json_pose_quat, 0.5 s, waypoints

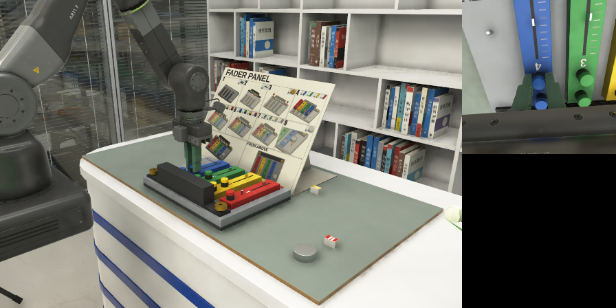R 469 -67 69, 0 0 -100, 0 -100 0, 18. Base. Camera -120 -880 465, 62 70 -34, 75 -67 -1
{"arm": {"position": [0.469, -0.067, 0.069], "rotation": [0.000, 1.000, -0.001, 0.000], "gripper": 0.018}, "base": [0.000, 0.000, 0.000]}

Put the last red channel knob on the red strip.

{"arm": {"position": [0.469, -0.067, 0.076], "rotation": [0.003, 1.000, 0.001, 0.001], "gripper": 0.033}}
